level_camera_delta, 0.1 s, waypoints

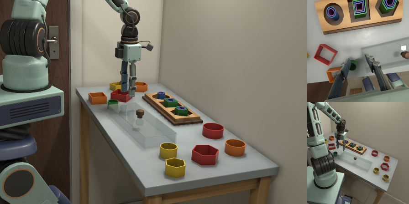R -75 432 1444, 1 100 1, 48 0 -88, 57. Base. Camera 522, 2 31 95, 100 -6 0

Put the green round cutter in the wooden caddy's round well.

R460505511500509501500 B501500500
